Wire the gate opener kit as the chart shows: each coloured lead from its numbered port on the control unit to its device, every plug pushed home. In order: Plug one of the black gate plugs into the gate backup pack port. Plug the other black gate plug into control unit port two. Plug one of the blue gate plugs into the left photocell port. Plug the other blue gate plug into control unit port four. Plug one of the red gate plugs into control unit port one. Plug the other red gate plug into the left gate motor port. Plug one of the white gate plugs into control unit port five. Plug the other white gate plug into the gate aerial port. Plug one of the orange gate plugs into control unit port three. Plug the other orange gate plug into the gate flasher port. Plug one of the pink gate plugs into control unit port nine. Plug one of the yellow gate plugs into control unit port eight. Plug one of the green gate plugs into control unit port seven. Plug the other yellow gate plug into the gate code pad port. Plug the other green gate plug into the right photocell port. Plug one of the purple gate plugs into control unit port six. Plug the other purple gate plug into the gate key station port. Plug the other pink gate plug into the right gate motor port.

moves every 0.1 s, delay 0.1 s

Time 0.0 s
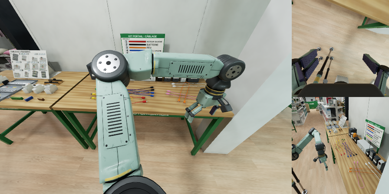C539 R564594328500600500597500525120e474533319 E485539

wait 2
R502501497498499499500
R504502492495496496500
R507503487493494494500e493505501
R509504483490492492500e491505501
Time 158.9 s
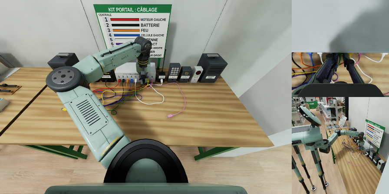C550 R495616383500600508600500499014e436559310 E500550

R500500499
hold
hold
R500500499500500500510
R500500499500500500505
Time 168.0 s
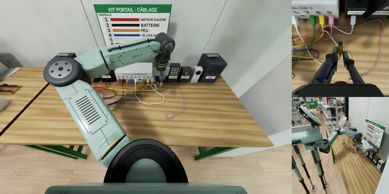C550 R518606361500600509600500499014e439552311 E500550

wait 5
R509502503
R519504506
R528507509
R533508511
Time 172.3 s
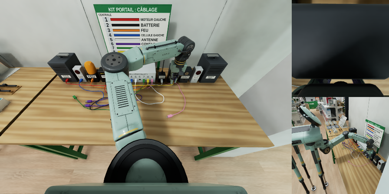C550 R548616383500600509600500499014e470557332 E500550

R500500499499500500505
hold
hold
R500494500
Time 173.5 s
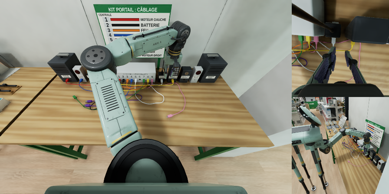C550 R530599378500600509600500509035e453549321 E500550

R447500490499493500500e463500473
R447500490499493500500e465501472
R448501490499493501500e468502471
R448501491499493501500e471502471
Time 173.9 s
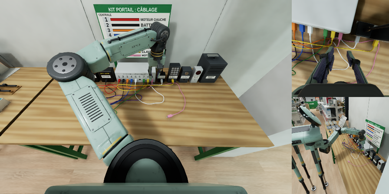C550 R507600373499600509598499520038e438549308 E500550

R447500491500492500500e472502469
R446500490500492500500e473503467
R448500490499493501500e478502469
R448500490499493501500e480503469
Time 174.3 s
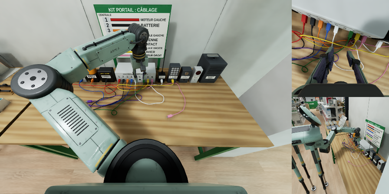C550 R484600369498600509595499531038e426551295 E500550

R448500490500492500500e481504469
R448500491500492500500e484504471
R447500491500493501500e486504471
R447501490500493501500e488504472
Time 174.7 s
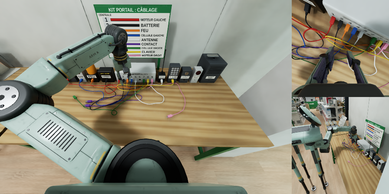C550 R461600365497600508591499542038e418553281 E500550

R449500490500493500500e490503475
R447500490499492500500e491503476
R447500490499492501500e493503478
R446501490500492501500e494504480
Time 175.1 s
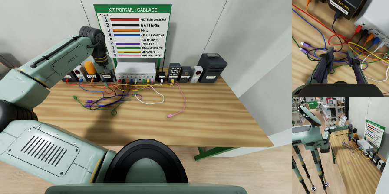C550 R436600361496600507585500553038e414554271 E500550

R448500491500493500500e495503482
R447501490500492500500e496502484
R449504490500493501500
R449509491500493501500
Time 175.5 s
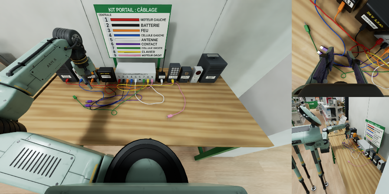C550 R413600356495600507579500562038e412556264 E500550

R450516491500492501500
R454521491500492501500e497509492
R459523493500493501500
R467520494500493501500
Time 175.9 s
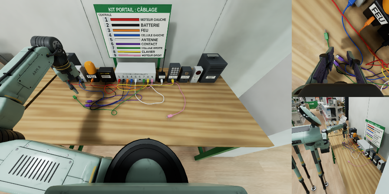C550 R395607353494600506572500569038e411561261 E500550

R474516495500493501500
R481511497501494501500
R488506498501496500500
R494503499500497500500
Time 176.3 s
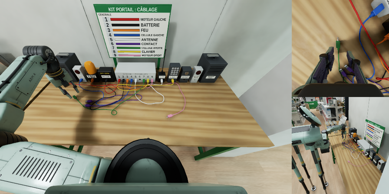C550 R385614351494600506565500576038e410564261 E500550

R497501499
hold
hold
hold
hold
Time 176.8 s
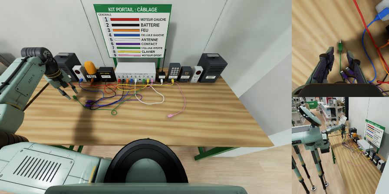C550 R384614351493600506564500577038e410564261 E500550

R500507501500501500485
R500515501e499504500
R500519501
R499517500
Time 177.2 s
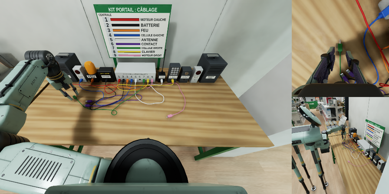C550 R384619351494600505565500576025e410566261 E500550

R499512500
R500507500500500500477
R501503500
R500502500
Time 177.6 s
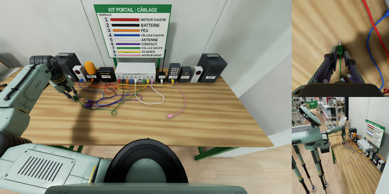C550 R384623351493600505565500576015e409568260 E500550

R500501500
hold
hold
R500494498
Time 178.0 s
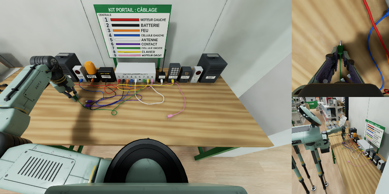C550 R384623351493600506565500576014e409569260 E500550

R501487494
R502485481500502500500
R504488467500503500500e499491466
R505491456500504500500
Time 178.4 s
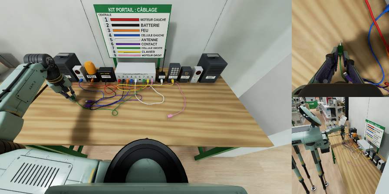C550 R385617344493600506567500575014e409566252 E500550

R507493450500505499500
R513493450499505499500e505498450
R521492455499505499500e508495454
R533490465499506499500e509494461
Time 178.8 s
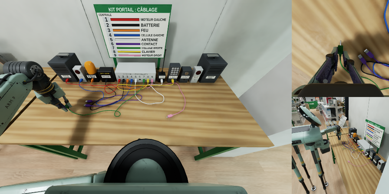C550 R390614323493600507572500570014e411564231 E500550

R542488476499506499500e508493473
R547488487499505499500e506492484
R550488495499505499500e503493493
R551487499499506499500e501493500
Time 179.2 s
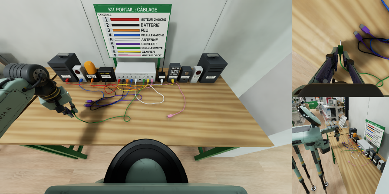C550 R412608316494600507578501563014e414561222 E500550

R552487500500506499500e501491503
R552489502500505499500e500490507
R552490504500505499500e500487512
R551492507500506499500
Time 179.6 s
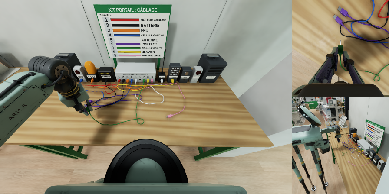C550 R434604317494600507582501557014e414556225 E500550

R551494509500506499500
R552495512500506499500e497488531
R551497514500505499500e499485536
R551499515500505499500e500486541
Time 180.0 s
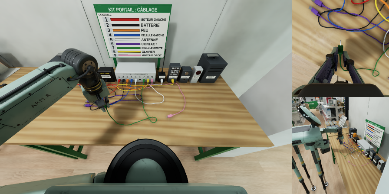C550 R453602321495600507586501551014e413550237 E500550

R551499516500506499500e502485544
R550499517500506499500e504488547
R551500517500506499500e503501555
R550500517500505499500e506502556
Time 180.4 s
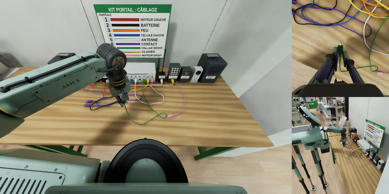C550 R478602328496600507591501542014e415546258 E500550

R550499517500505499500e512498556
R550499516501505500500e515504559
R550500516501506499500e518505556
R550500516500506499500
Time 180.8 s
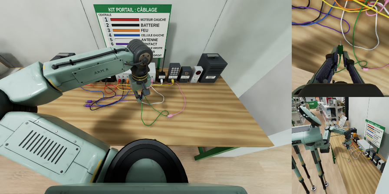C550 R500602335497600508594500535014e421547283 E500550

R549499516500505500500e528501551
R549499516501505500500e531509552
R550500516501505499500e534505547
R550500516500505499500e538496540
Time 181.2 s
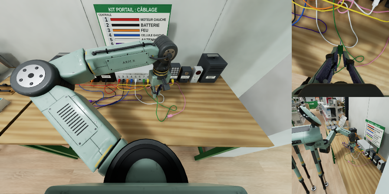C550 R518602341497600508596501528014e435548305 E500550

R550499516500506499500
R549499516501506499500
R550499517501505499500
R549500516501505500500e543496525
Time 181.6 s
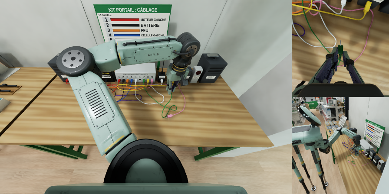C550 R542601349498600507598500520014e454546320 E500550

R550500516501506500500e546497523
R550500517501506499500e546500520
R549501518501505499500e546503518
R549505519501505499500e547506516
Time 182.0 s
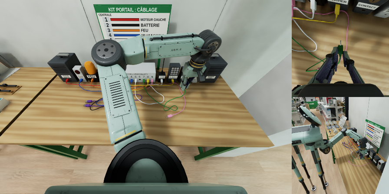C550 R564602356499600508599501512014e474546329 E500550

R548509519501506499500e547508514
R546514521501506499500e545512512
R542518523501505499500e543515510
R535521525501505500500e538516507
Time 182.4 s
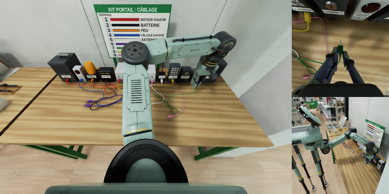C550 R581607363499600508600500505014e495551334 E500550

R527520524501505500500
R517517523501504499500
R507514520
R501510515501501499500
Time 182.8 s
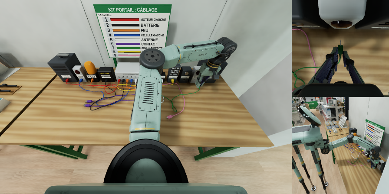C550 R590615373500600508600500499014e505557336 E500550

R499506509
hold
hold
hold
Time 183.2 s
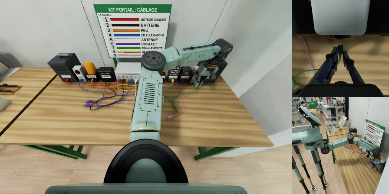C550 R590616375500600509600500499014e505559336 E500550

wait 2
R500500504
R500500507
R500500508
R500500507
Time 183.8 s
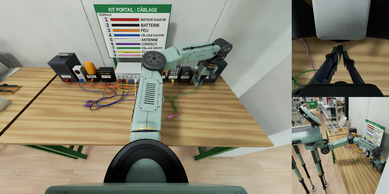C550 R590616377500600509600500499014e506559336 E500550

R500500506
R500500506
R500500507
R500500509
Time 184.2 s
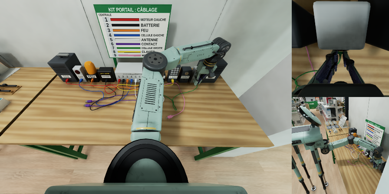C550 R589616379500600508600500498014e508560336 E500550

R500500510
R500500509e504497499
R500500510
R500500510
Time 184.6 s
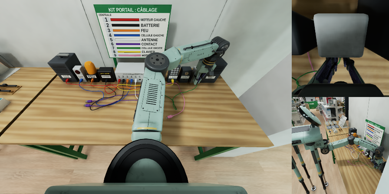C550 R590616382500600507600500499014e510559336 E500550

hold
R500500505
R500500503
R500500501
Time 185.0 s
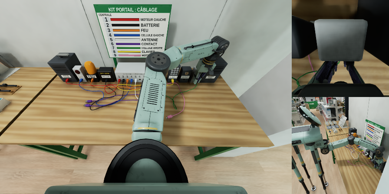C550 R590616382500600507600500499014e510559336 E500550

R500500500
R500500499
hold
hold
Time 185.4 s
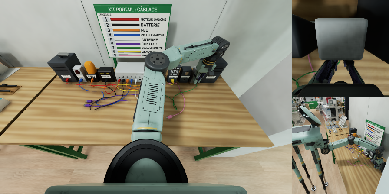C550 R590616382500600509600500499014e509559336 E500550

R500500499500500500510
R500500499500500500505
hold
hold
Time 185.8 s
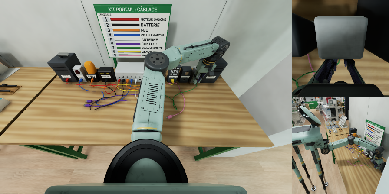C550 R590616382500600509600500499019e509559336 E500550

R500494500
R500484498
R496472496500498500500
R489464494500496500500e491480496
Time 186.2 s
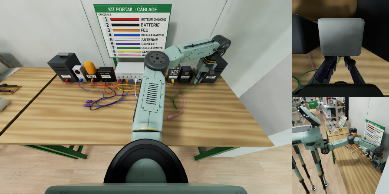C550 R589609381500600509600500500019e508556335 E500550

R476467491500493500519e478478496
R462479488500490500500e461483496
R451492487499489500500e451490496
R446498486499488500500e447491493
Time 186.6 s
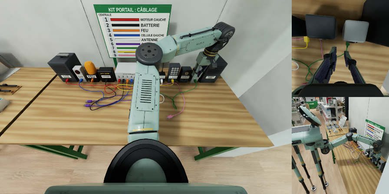C550 R577600377499600510599500511029e492549334 E500550

R447499486499488500500e449492490
R447500486499488501500e451494487
R446501486499488501500e452495484
R446501486499488500500e452495480
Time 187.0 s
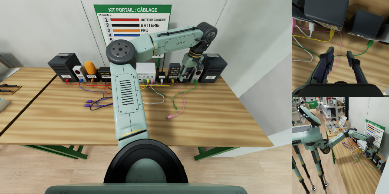C550 R551600370497600509595500530038e471546328 E500550

R446500486499488500500e453505481
R447501486499488500500e455514482
R446501487499488500500
R447501487499488501500
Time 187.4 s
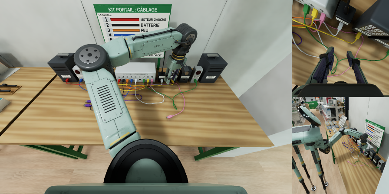C550 R529599365497600509589499546038e450549319 E500550

R445500486499488501500
R447500486499488500500e463500466
R447501487499488500500e465500464
R446500487499488501500e468501463
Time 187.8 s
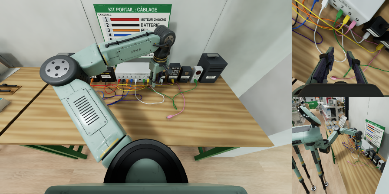C550 R505599359495600508579499562038e434549304 E500550

R446500486499488501500e470503462
R448500486499489500500e474504462
R446500487500488500500e477498457
R446501487500488500500e480496456
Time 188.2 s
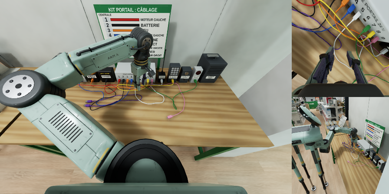C550 R485600354494600506569499573038e422550287 E500550

R447500486499488501500e483499459
R448500486499489501500e486503463
R447500487500488501500e487505462
R446500486500488500500e489505462
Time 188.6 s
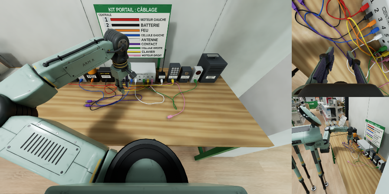C550 R462600348493600505555500584038e415551269 E500550

R447502487499489500500e492505467
R446504487499488501500e494505470
R448509487500488501500e495507471
R450516487500488501500e495511473
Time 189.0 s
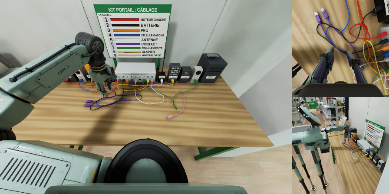C550 R437602342492600503537500593038e412554256 E500550

R454521488500488500500e496512478
R459523489500488500500
R466520491500489501500
R474516494500490501500
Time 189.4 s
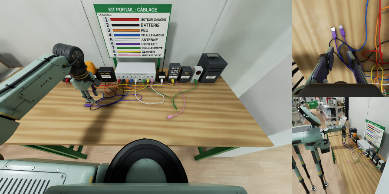C550 R420610337492600502522500597038e410560247 E500550

R481511496500491501500
R489506497500493501500
R494503498500496500500
R497501499500498500500
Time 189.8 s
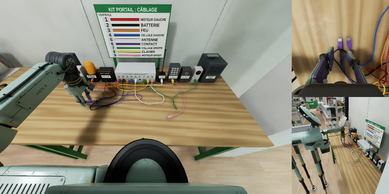C550 R413614336491600501511500599038e410562246 E500550

R499500500
hold
hold
hold
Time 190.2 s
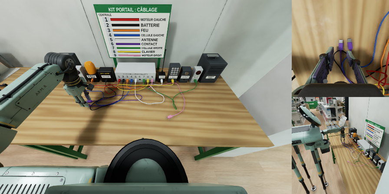C550 R413614336492600501510500600038e410562246 E500550

R500500498500501498474
R499500495500501496500
R498500494500501496500
R498501494
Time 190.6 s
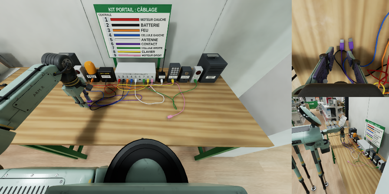C550 R412614334496600501511500599038e409563244 E500550

R499508496
R500514499e500502499
R500514500e500501500
R500510501e499505501
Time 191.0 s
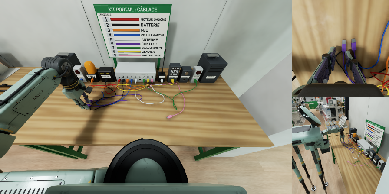C550 R412618333496600500511500599020e409564243 E500550

R501506506500500500506e499503507
R501503510500500501511e499501510
R501502508e500500509
R501504503500500500500
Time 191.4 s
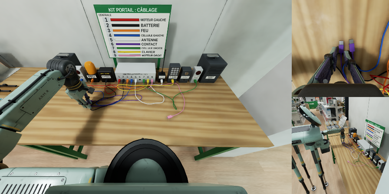C550 R412621336495600500511500599023e409565246 E500550

R500505500
R499503499500500500477
R500502499
R500502500
